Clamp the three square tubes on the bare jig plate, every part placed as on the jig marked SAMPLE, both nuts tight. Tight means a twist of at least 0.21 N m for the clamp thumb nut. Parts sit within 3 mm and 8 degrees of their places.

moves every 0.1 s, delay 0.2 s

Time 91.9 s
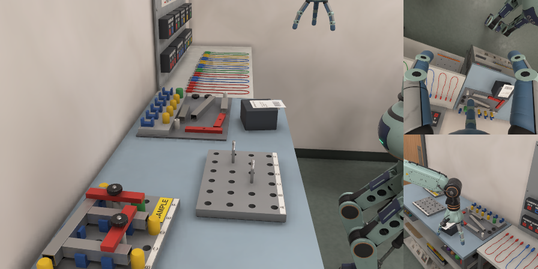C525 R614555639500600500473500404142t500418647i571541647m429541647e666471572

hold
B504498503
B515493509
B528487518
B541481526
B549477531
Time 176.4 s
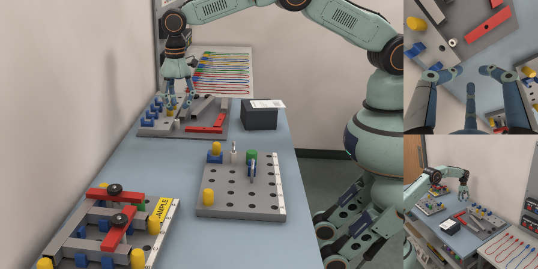C525 R480600534500600498536499407036t500474646i522513646m478513646e566518536

R488508551501499500500
R489510545501498500500
R491512538
R493513528501499500500
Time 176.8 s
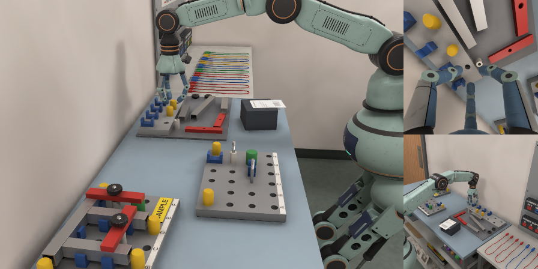C525 R475602556500600499538499408036t500474646i522513646m478513646e562527547

R495512519
R497510510
R499507503
R500504500
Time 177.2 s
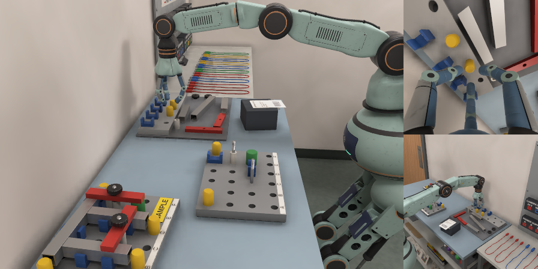C525 R473608567501600500540500408036t500474646i522513646m478513646e558540553

hold
hold
hold
hold
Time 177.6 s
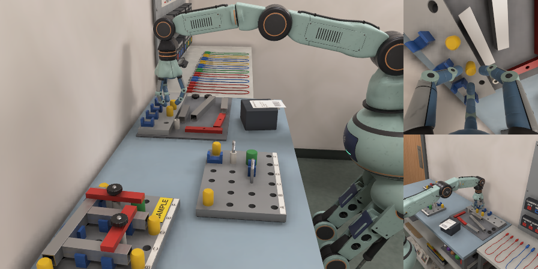C525 R473609567500600500540500408036t500474646i522513646m478513646e558541553

R499503499
R499506499499499500500
R499510499
R499511500
R500510500
R500509500
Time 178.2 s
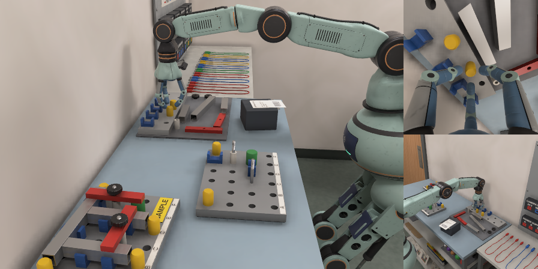C525 R472612567501600499540499409036t500474646i522513646m478513646e558543554

R500506500
R500504500
R500502500
hold
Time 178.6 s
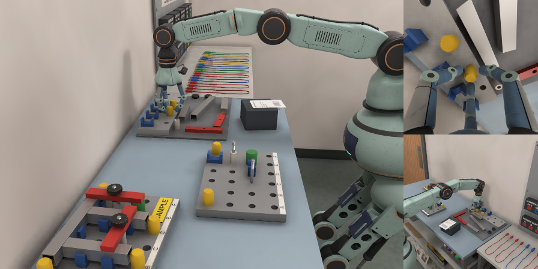C525 R472616567500600499540499409036t500474646i522513646m478513646e557544554

hold
Rt500505500i497497500m504498500
hold
Rt500505500i496498500m504498500
Rt500505500i496498500m504497500
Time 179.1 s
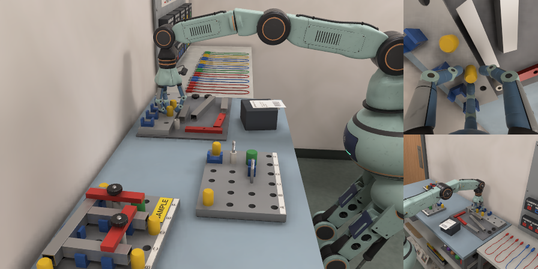C525 R472616567500600499540499409034t500475646i521513646m478513647e557544554

Rt500505500i496498500m504497500
Rt500505500i496498500m504497500
Rt500499500i501500500m505498500
Rt500506497i493496496m507496496
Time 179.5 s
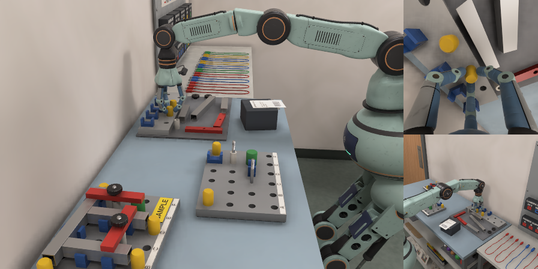C525 R472616567500600499540499409023t500481647i517510647m483509647e557544554

Rt500511494i486492492m513493492
Rt500512495i486492493
R500499500
R500496500m511493494
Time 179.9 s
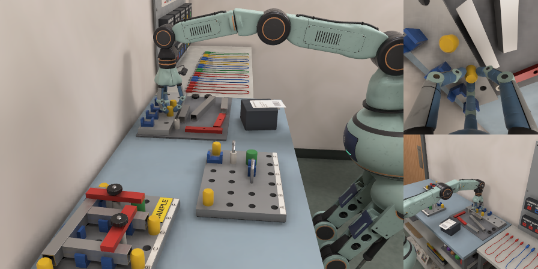C525 R472616567500600499540499409020t500482646i517510646m485508646e557544554

R500492500
R500489500
R501485498
R504480495t500512494i485490492m513492493
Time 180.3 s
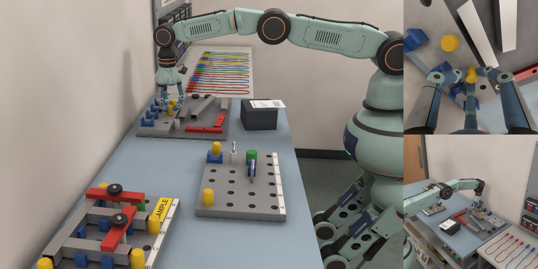C525 R472615567500600499540499409020t500483646i516510646m486509646e558544554

R508478489t500514494i483489491m515491492
R515478480500499500500t500515492i482488489m517490490
R522480470500498500500t500510495i487492493m511493494
R528482462500498500500t500512494i485490492m513492493
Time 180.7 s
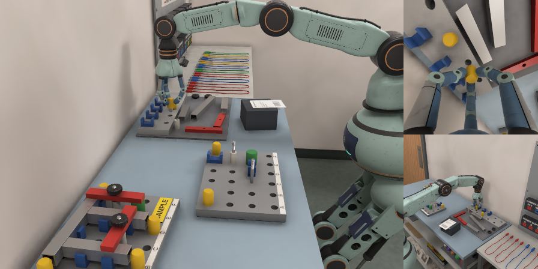C525 R474607564500600499540499409019t500483646i516510646m486508646e559535552

R531484458500498499500t500513494i484489491m515491492
R532487456500498499500t500515493i482488490m517490490
R532490456500498499500
R532492456500498499500m516490490
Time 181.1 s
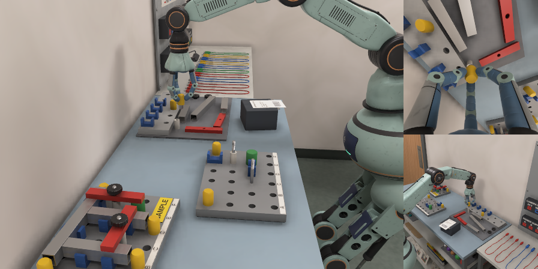C525 R485599549500600500543500410019t500483646i516510646m486508646e569513544

R532494456500498499500
R532495455499497500500
R532496455499497500500
R533497455500498499500
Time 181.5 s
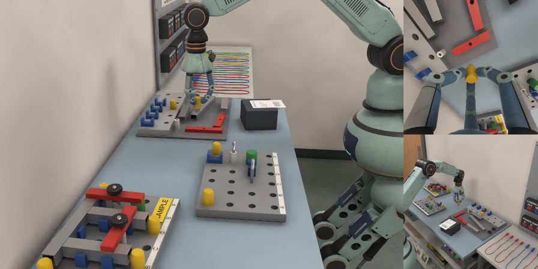C525 R499596530500600500546500411019t500483646i516510646m486508646e579499536

R533498455500498499500
R532500455499498499500
R532501455499498499500
R532502456500498499500t500514494i484489491m514491492
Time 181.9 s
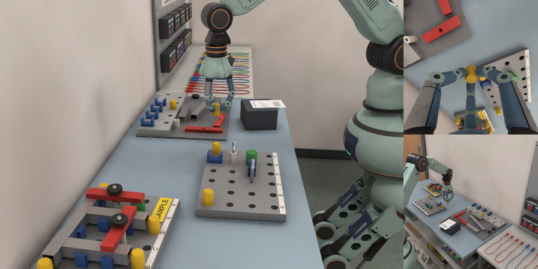C525 R513595510500600500549500413019t500483646i516510646m486508646e588492529

R532504456500497500500t500515492i482488489m516490490
R533506455
R532508456499498500500t500514493i484489491m514491492
R532511456499497499500t500515492i482488489m516490490
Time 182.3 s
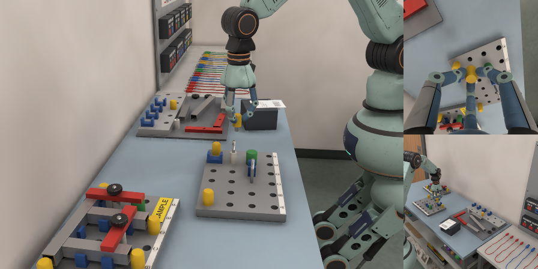C525 R527596490500600500552500415019t500483646i516509646m486508646e594488522

R529515460
R524518466
R517519475499499500500m516490491
R511519485t501513494i485489491m513491492
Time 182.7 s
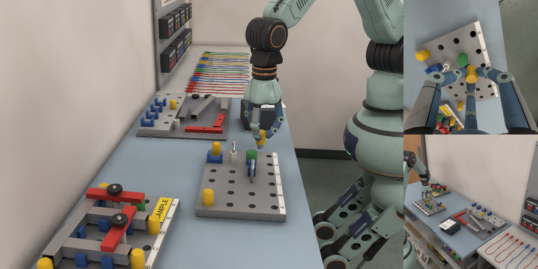C525 R540600471500600500555500416019t500483646i516509646m486508646e597488514

R506515493500499500500t501514493i483488490m515490491
R502511497t501513494i485489491m513491493
R500506499t501511495i487491493m510493494
R500503500
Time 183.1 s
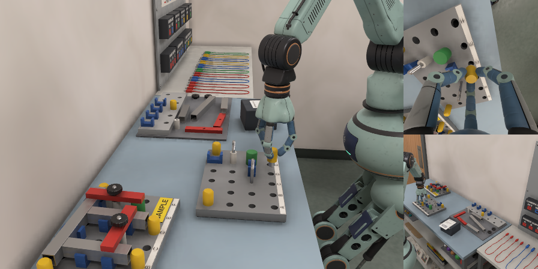C525 R546608464500600500556500417019t500483646i516509646m486508646e596491508

R500501501
Ri488491493
hold
hold
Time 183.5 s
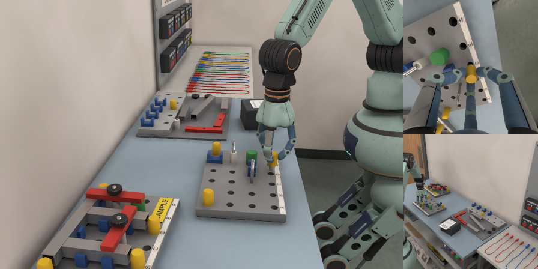C525 R546610463500600500556500417019t500483646i516510646m485508646e595492508

R499503499500500499500
R499506499501500499500
R499507500
R499505500
R500506500
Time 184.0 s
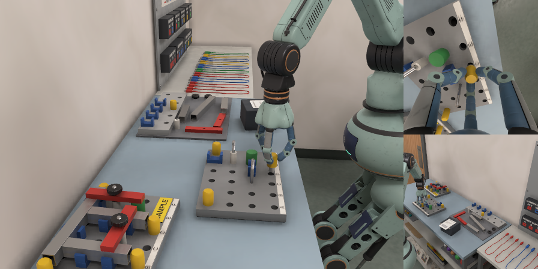C525 R546612463501600500556500417019t500483646i516510646m485508646e595493507

R500507500
R500508500
R500508500
R500506500
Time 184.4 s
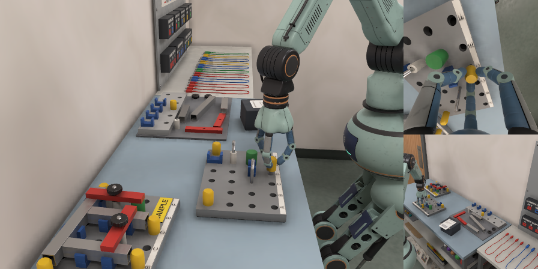C525 R545614463501600500556500417019t500483646i516510646m485508646e593494506

R500504500
hold
hold
hold
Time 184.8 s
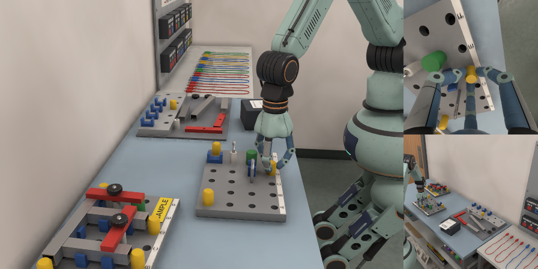C525 R545617463501600501556500417019t500483646i516510646m485508646e592495505

Rt500506498i494495497m505497498
Rt500499500i499500500m501500500
Rt500498500i502501500m498501500
R500501500t500496500i503502500m497502500
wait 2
Rt500499500m498501500
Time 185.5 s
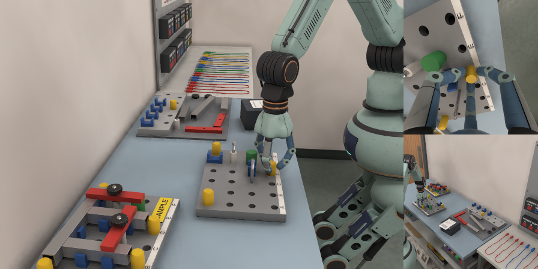C525 R545617463501600501556500417024t500480647i518511646m483509646e592495505

Rt500499500
R500498500
R500494500
R500488501
R499481501500501500500
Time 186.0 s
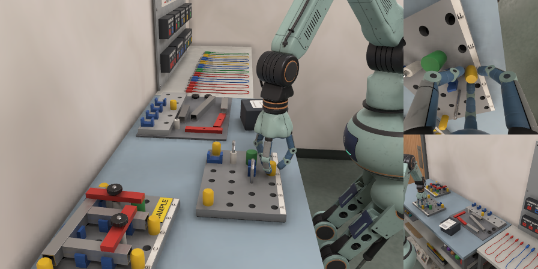C525 R545617463501600501556500417029t500477647i520512646m481511646e592495505

R495476505500504500500
R488474511500509501500
R481476517500514501500
R477481520500517501500
